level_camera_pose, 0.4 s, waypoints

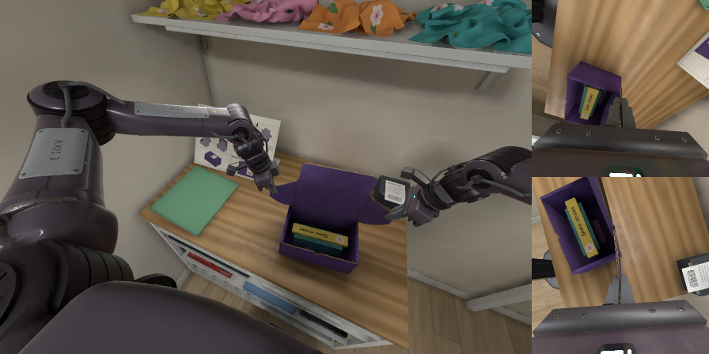R 379 527 318, -28 94 19, 57 1 82, 2. L 25 527 422, 34 94 2, -4 0 100, 2. Base. Camera 729, 0 74 67, 100 0 0
R595632329472594519557501582002 L506632355534594502496500600002 B500500500

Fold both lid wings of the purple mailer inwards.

R591632325479594526579501561000 L508632350532594511467500594000
